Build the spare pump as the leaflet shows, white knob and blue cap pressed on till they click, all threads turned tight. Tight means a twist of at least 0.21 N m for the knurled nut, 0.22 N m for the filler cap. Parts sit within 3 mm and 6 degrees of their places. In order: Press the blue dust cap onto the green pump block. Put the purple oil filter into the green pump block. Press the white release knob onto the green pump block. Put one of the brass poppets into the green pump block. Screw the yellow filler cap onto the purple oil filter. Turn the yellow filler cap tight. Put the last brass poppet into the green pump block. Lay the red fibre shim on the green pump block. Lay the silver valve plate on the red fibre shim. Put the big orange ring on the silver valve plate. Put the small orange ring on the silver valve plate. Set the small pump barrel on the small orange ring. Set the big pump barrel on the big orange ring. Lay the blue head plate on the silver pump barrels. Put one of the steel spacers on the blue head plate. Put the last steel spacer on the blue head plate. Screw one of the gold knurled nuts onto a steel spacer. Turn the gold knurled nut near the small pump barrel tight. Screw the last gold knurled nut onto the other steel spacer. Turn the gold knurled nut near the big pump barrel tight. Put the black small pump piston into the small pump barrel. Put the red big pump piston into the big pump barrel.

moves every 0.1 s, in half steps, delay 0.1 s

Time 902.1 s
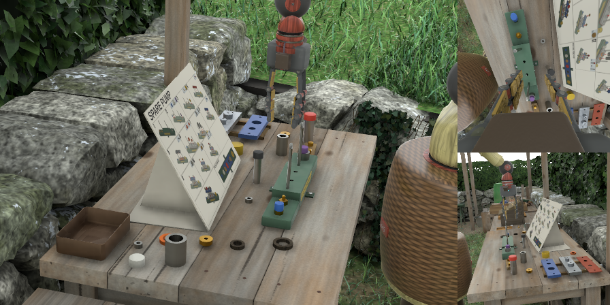C522 R538647677500600501409500540052e621515674

R447502406497510500500
R445508405497510500500
R444514407497510503500
R443516408497510503500
R442516410497510500500
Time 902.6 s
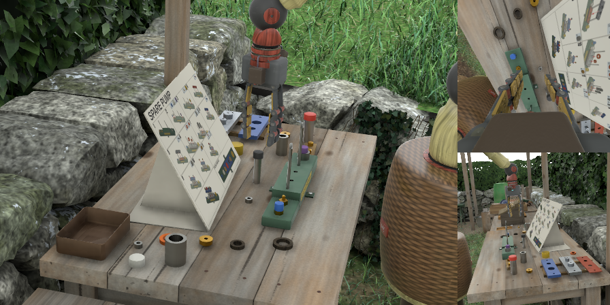C522 R523650652500600501413500549052e607520666

R440518411497512500500
R438518412497512503500
R438516412497510503500
R438516414499510502500
R435518415499510502500
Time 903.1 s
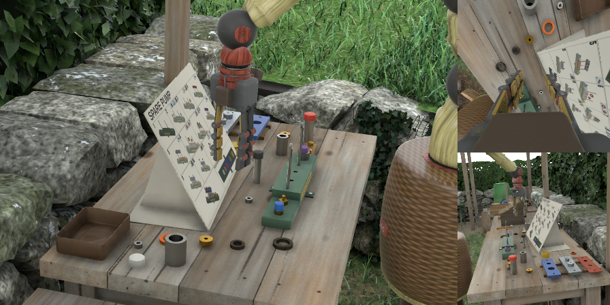C522 R506655628501600501418500557052e590529655

R434518416497510503500
R435524422497510503500
R435528427497510500500
R433536431497510500500
R429542432497510503500
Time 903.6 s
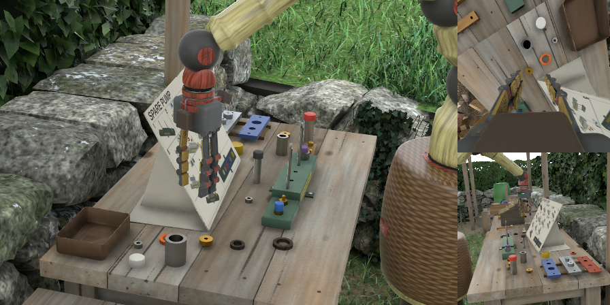C522 R488662607501600501424500565052e574545643

R429546432497510503500
R426544436497510503500
R430542444499510502500
R435540453499508502500
R454542468
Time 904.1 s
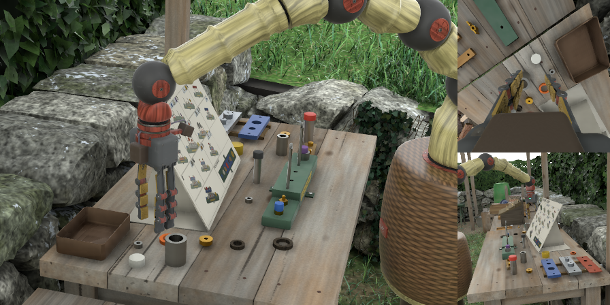C522 R468674590501600501430500571052e558569632

R473542483499504504500
R489542494
R500540500
R502526501
hold
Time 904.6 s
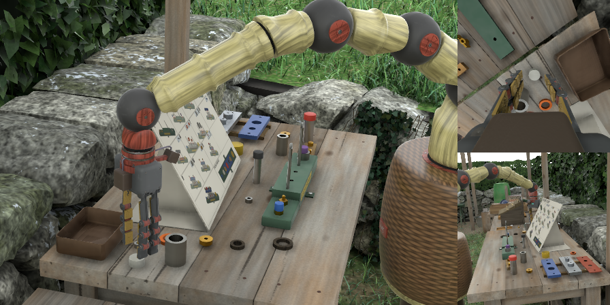C522 R464685587500600501431500572052e555579630

hold
hold
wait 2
R503496505
hold
R503496505
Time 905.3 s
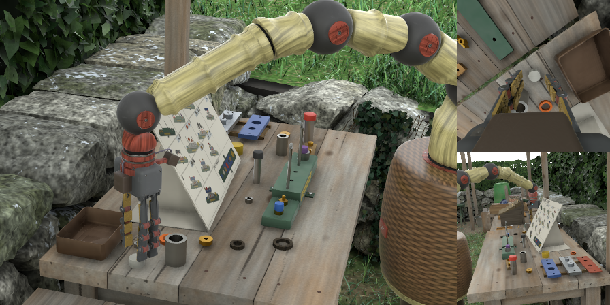C522 R464685587500600500431499572052e555579630

hold
hold
hold
R503506503498498499500
R502518504
R502524504
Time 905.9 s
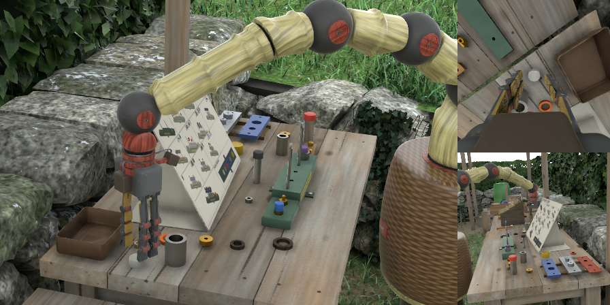C522 R464687588500600500430500572052e554580630

R502520501
R502514501
R503510503
hold
hold
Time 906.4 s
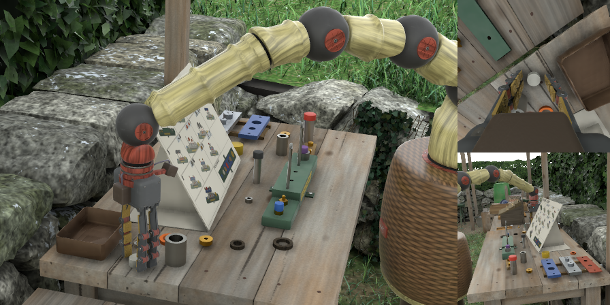C522 R464692588500600500430500572052e553583630

R503496503500500500460
R503496503500500500460
R503496503500500500460
hold
hold
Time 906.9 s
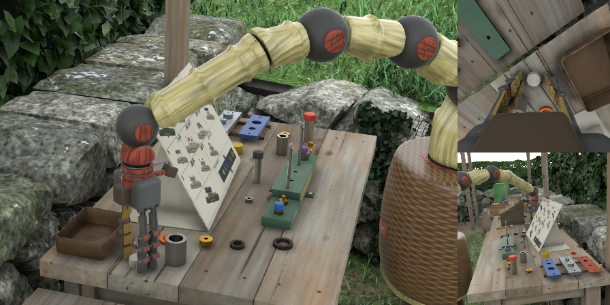C522 R464692588500600500430500572052e553583630

R503496503499500502460
R503496503499500502460
R503496503500500500463
hold
hold
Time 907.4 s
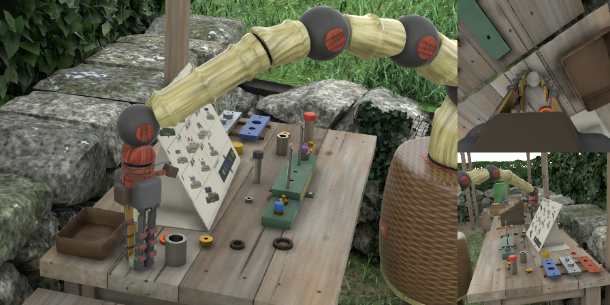C522 R464692588500600500430500572030e553583630

hold
hold
hold
hold
R503470503
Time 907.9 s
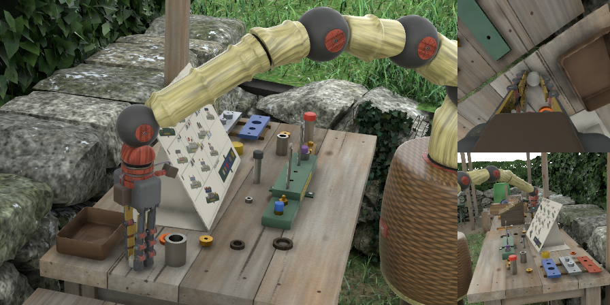C522 R464692588500600500430500572030e553583630

R503446503
R503426503
R508426506
R517438514500496500500
R531454525500494500500
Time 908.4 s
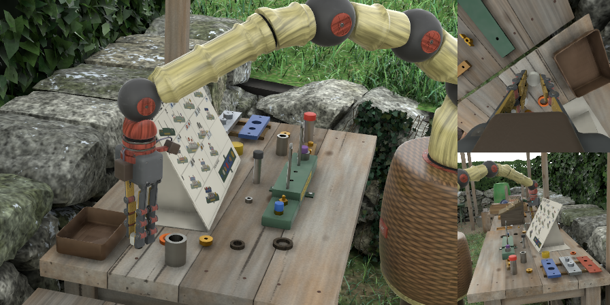C522 R466677589500600500429500571030e557572632

R549466542500492500500
R564470554500488500500
R575472563501486498500
R580474567501484498500
R581476568501484498500
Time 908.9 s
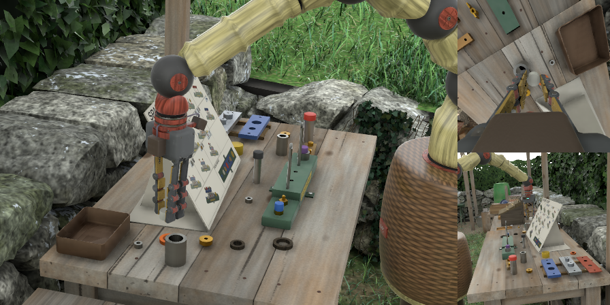C522 R482670603499600499422499562030e570551640

R580476567501484498500
R578478565503484497500
R577484564501486496500
R578494565500486497500
R580500567501484498500
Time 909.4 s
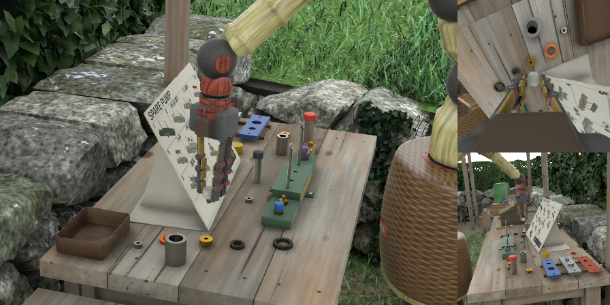C522 R503666621500600499414500551030e585535651

R581504568501484498500
R581506568501484498500
R581506568501484498500
R581504568501484498500
R581504568501484498500
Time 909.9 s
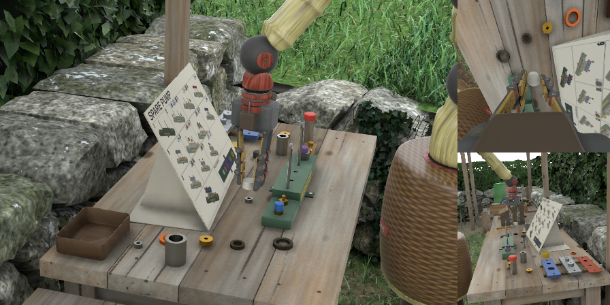C522 R525668639500600500407500537030e599526660

R578506565501486498500
R567510557501488498500
R553514545501490498500
R535524530501492498500
R519532515
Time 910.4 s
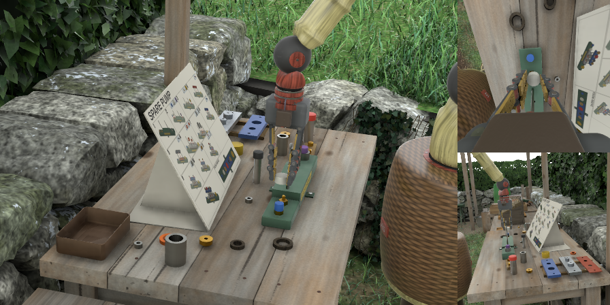C522 R541673652500600500404500526030e607523665

R508522506
Re485496496
hold
hold
R502502504
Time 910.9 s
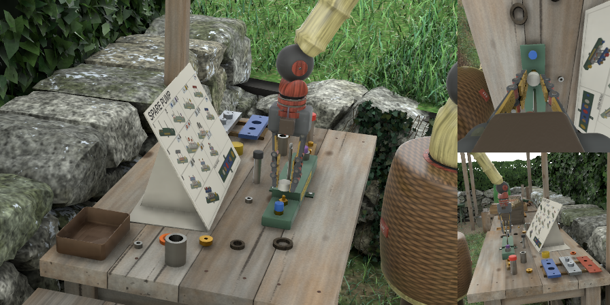C522 R542676653500600500403500526030e605523665

R502510504
R502516501
R502514501
R502512501499498502500
R503510503
